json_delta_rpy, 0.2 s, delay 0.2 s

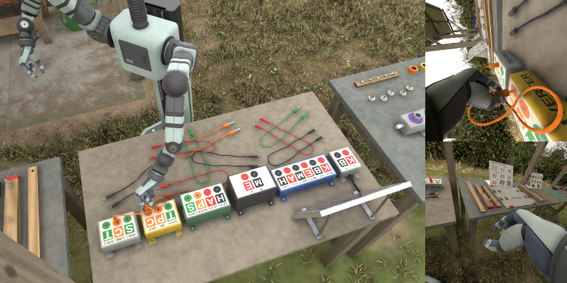R 350 -370 253, 6 54 -84, 99 -11 0, 14, tips 12 21 105, 13 58 105, 5 36 63, -9 34 56. L 633 330 88, 57 41 -71, -68 72 -12, 3, tips 9 -28 104, 13 -50 105, 6 -38 53, -9 -36 47. Base. Camera 993 780 1238, -53 -25 -81, -43 90 0

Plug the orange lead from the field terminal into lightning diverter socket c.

{"left": {"position": {"x": 0.0, "y": -0.2, "z": 1.1}, "rotation": {"roll": -0.1, "pitch": -0.2, "yaw": -0.1}, "grip": 0.00, "thumb": {"thumb_x": -1.6, "thumb_y": 7.0, "thumb_z": 4.1}, "index": {"index_x": -1.7, "index_y": -5.1, "index_z": 3.9}}}
